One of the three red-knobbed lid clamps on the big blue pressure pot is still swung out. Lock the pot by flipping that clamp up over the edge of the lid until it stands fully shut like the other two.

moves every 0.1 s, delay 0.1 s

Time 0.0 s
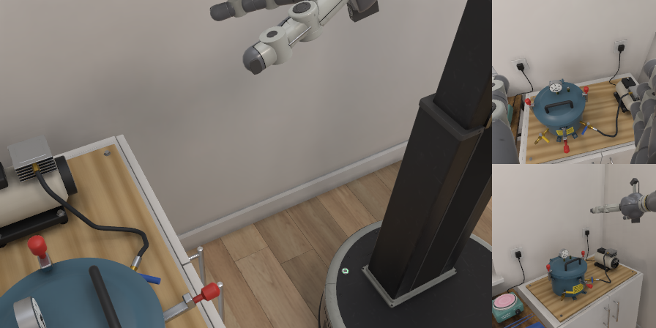C547 R500577375409529470473514595152t500408676i530590678m500590678r470590678e633491419

hold
Ri500503499r500503499
Ri500513494r500513494
Ri500520490r500520490
Ri500527483r500527483
Ri500521485r500521485
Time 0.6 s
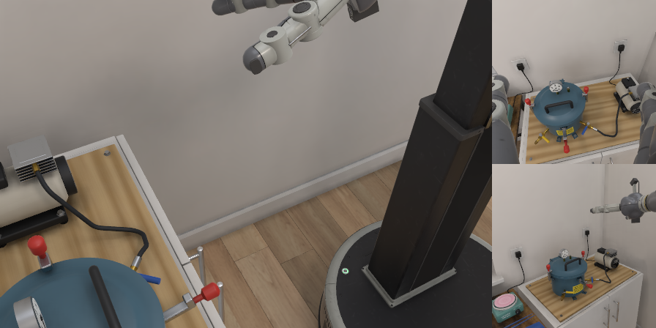C547 R500577375409529470473514595152t500408676i530606671m500590678r470606671e633491419

Ri500513490r500513490
Ri500507494r500507494
hold
R500500500t500501500i500501499m500499500r500501499
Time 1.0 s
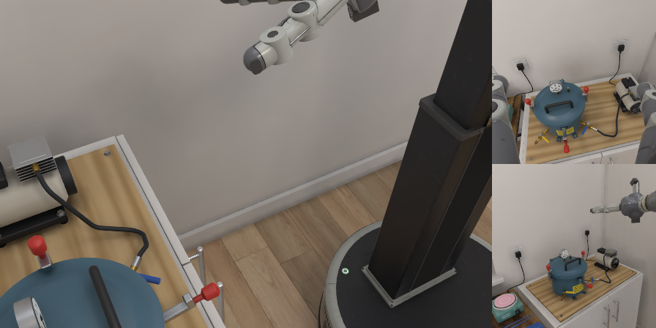C547 R500577375409529470473514595152t500407676i530624658m500590678r470624658e633491419

R500506499501500499500t500509500m500491500
R500517498502499496500t500512500m500488500
R500528496504498494500t500511499m500489499
R499536495505497492500t500509499m500490499
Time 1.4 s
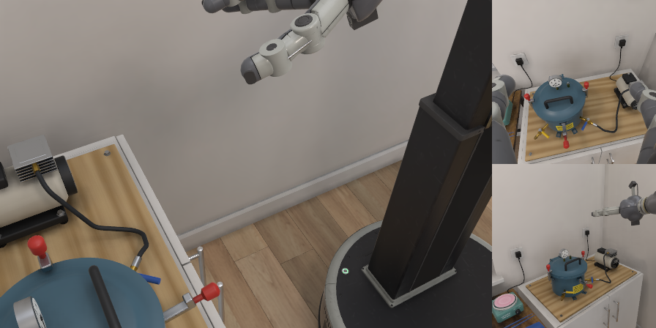C547 R500580375410532470473514595143t500415677i530625657m500581679r470625657e631491418

R500542494506497490500t500507500m500489500
R500546493506497489500t500507500m500488500
R500547493506497489500t500507500m500488500
R500548493507497489500t500507500m500488500
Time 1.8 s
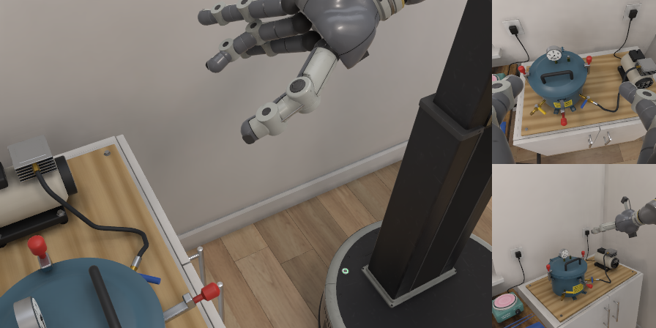C547 R500601372418549469470509595116t500426676i530625657m500565678r470625657e622493410

R501548493507496488500t500508500m500488500
R500548493507496488500t500508499m500488500
R500548494507497489500t500509500m500488500
R500548493507497489500t500509500m500488500
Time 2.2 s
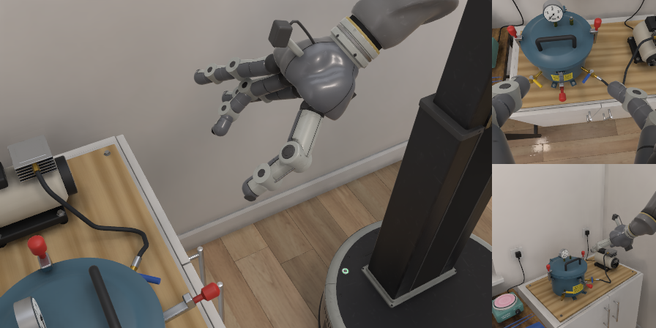C547 R500621369428563471467505594096t500434676i530625657m500552678r470625657e609499401

R500548493507496489500t500510500m500488500
R500548493507496489500t500510500m500488500
R499548493506497489500t500510500m500488500
R499548492506497489500t500511500m500488500
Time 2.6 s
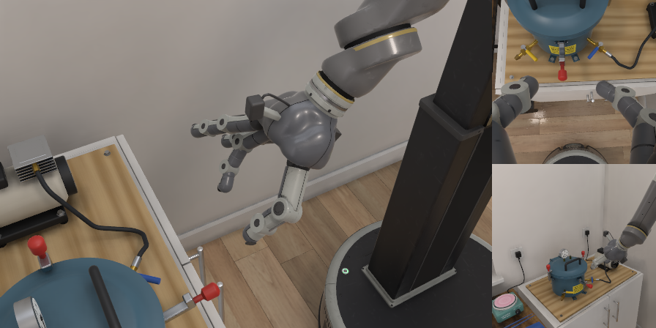C547 R500643366441577475462501593070t500444676i530625657m500538678r470625657e594507395

R499548493506497490500t500511500m500488500
R498547494506497491500t500512500m500488500
R498544493505497491500t500512500m500488500
R498540494504498492500t500512500m500495500
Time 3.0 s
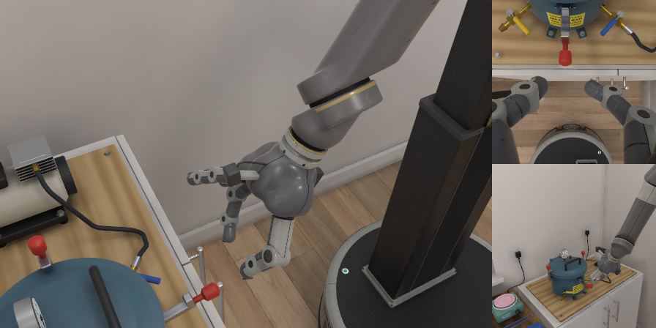C547 R499667363457588481458499591040t500458676i530625657m500521678r470625657e579520393

R498533496503498494500t500513500m500494500
R499526496503498495500t500513500
R499518497502499497500t500513500
R500512498501500498500t500513500
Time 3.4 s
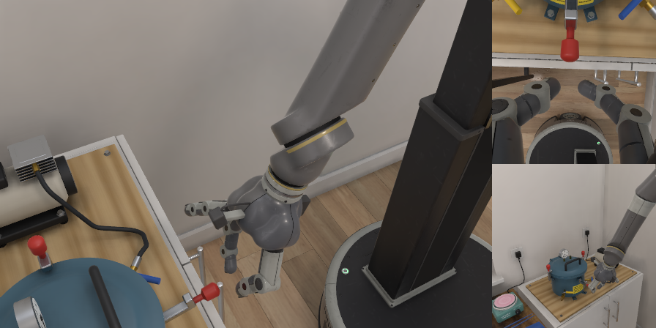C547 R499681361466593484455499589018t500473676i530625657m500514678r470625657e568531394

R500507499t500503499i500499501m500494498r500499501
Rt500508496i500494505m500485493r500494505
Rt500503499i500499500m500497499r500499500
R501500500t500508498i500497503m500495498r500497503
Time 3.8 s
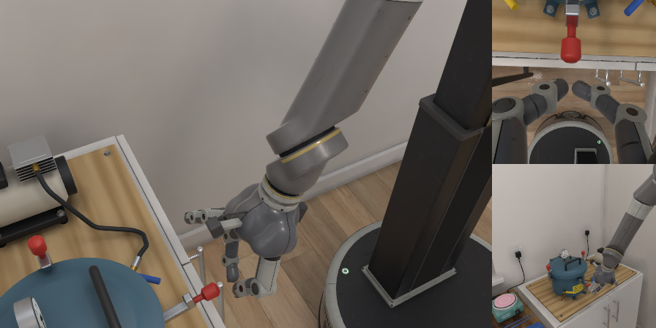C547 R498684360467593485455499589003t500481675i530623658m500508676r470623658e566534394

Rt500510497i500493506m500492496r500493506
R496504496t500500502i500503498m500507503r500503498
R488510491t500498502m500508503
R482511489500499500500
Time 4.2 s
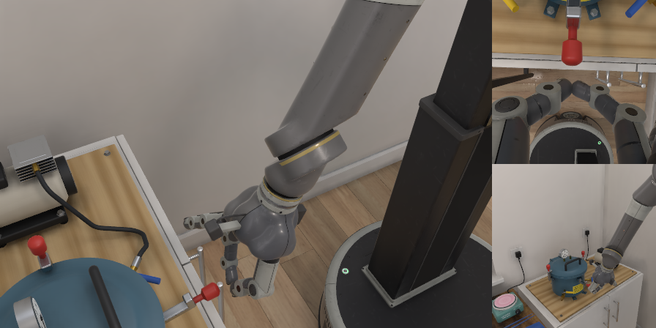C547 R497685359467593485455499589000t500485675i530621660m500508676r470621660e566535393

R480505489
R485495493500500501500
R493486496e500495508
R497479498e504488511
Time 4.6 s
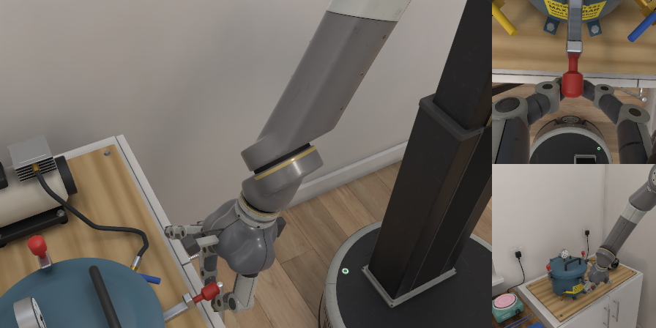C547 R490686355467593485455498589007t500483676i530623658m500513678r470623658e562541394

R497475501t500502499e506485511
R496473500e506484511
R495473498t500503499
R492474497499500500500t500504498
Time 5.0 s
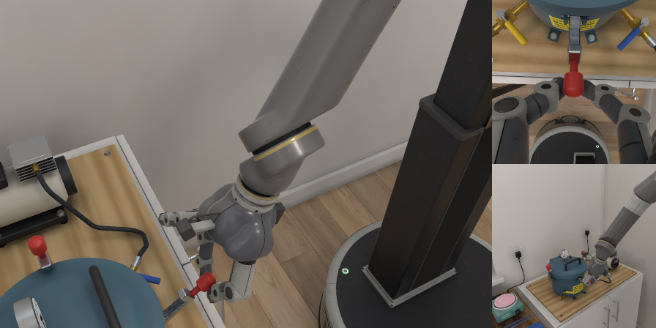C547 R489675354466593485455498589008t500482677i530623658m500514678r470623658e564535398

R489476495
R487478494t500504498
R486480494500500501500t500505499
R485484494e501500499
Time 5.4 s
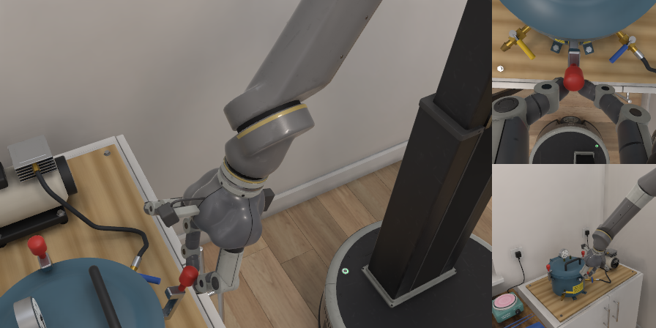C547 R485667352466593484455499589008t500483676i530623658m500514678r470623658e565531402

R485487493t500505499e500502497
R486490494
R488492495t500504498
R490496496t500504498
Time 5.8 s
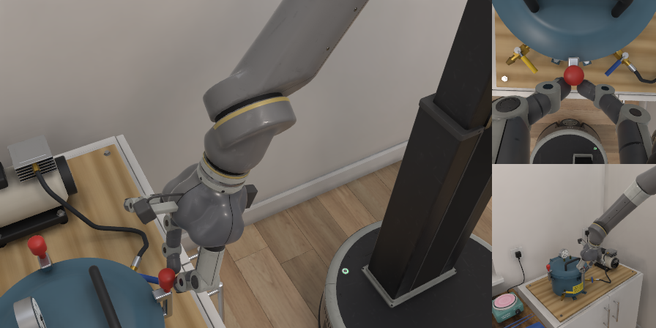C547 R479661349466593484454498589006t500484676i530623658m500514678r470623658e565532401

R491498497499500501500
R493499498
hold
hold
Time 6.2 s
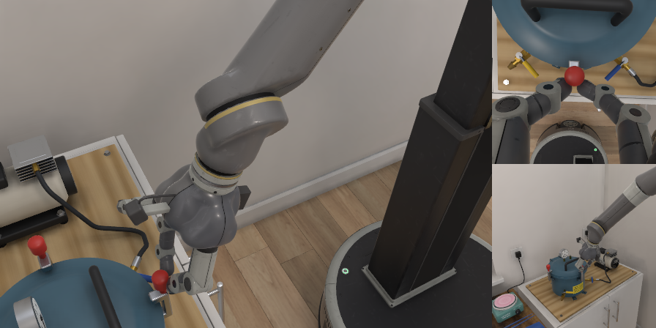C547 R477660348466592484454499589005t500485675i530623658m500514678r470623658e564533401

R501497503t500497499m500505500
R510494507500501500500t500486500m500516500e511487497
R519487512t500476499m500523500
R526478513t500471500m500525500
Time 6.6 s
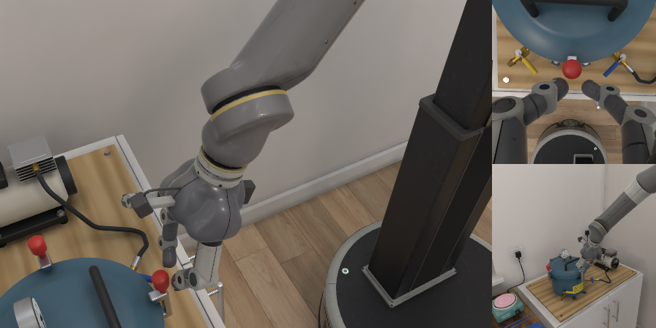C547 R478659349465592484455499589015t500481675i530623658m500519678r470623658e566531401

R526467514501500499500t500471500m500525500e529466503
R524460513t500472501m500525500e535466499
R521457509t500475500m500526500e535469501
R517459508t500471500m500527500e532474502
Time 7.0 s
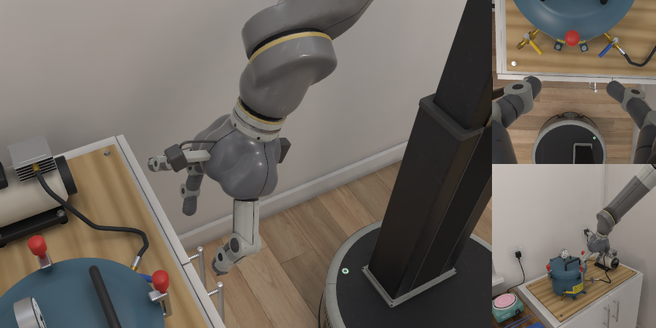C547 R490643355465592484455498589088t500444676i530623658m500555679r470623658e579517402

R512466507t500471499m500527499e524481503
R508477504t500474499m500518500
R504489501t500486500m500513499
hold
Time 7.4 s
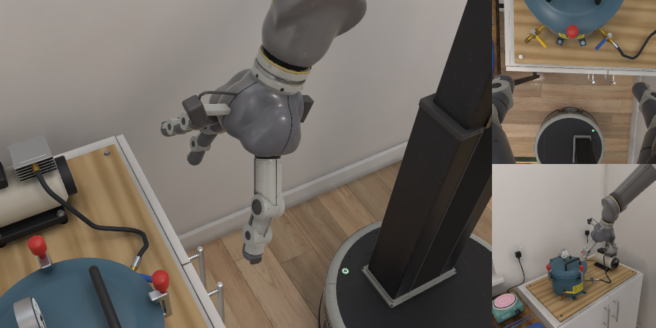C547 R495630358466593484455498589152t500411676i530623658m500586678r470623658e590508404

Rt500498500
hold
hold
Rt500499500
hold
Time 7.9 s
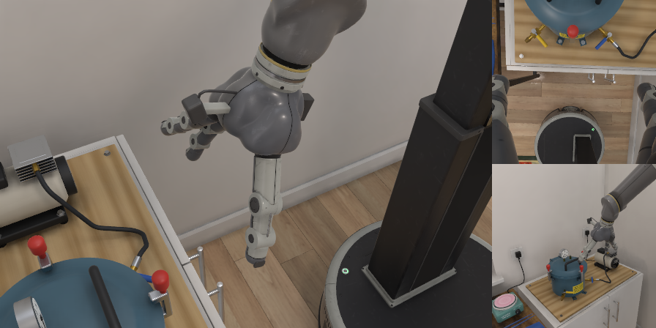C547 R495630358466593485455498589152t500407676i530623658m500591678r470623658e590507404

R500499500500500499500
hold
hold
hold
hold
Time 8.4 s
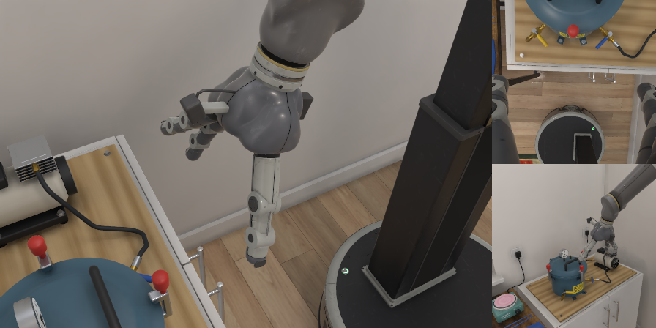C547 R495629358467593484455499589152t500407676i530623658m500591678r470623658e590508404

hold
hold
hold
hold
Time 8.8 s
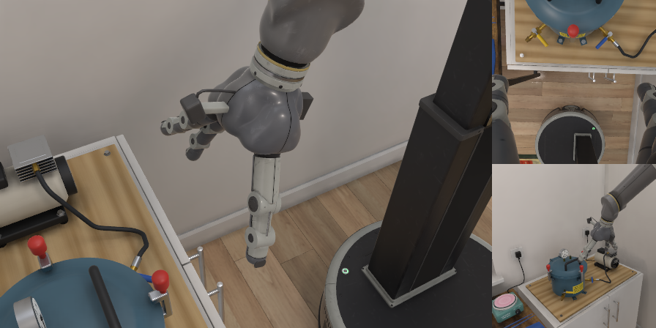C547 R495629358467593484455499589152t500407676i530623658m500591678r470623658e590508404

hold
hold
hold
hold
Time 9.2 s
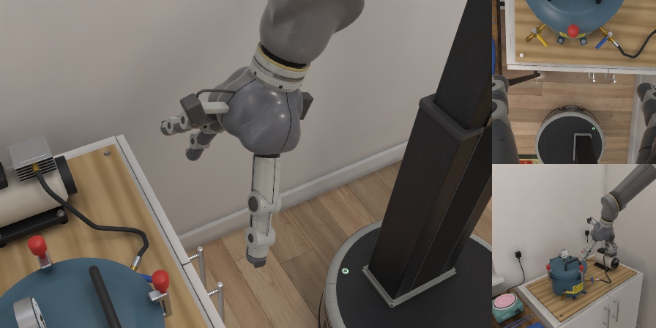C547 R495629358467593484455499589152t500407676i530623658m500591678r470623658e590508404

done
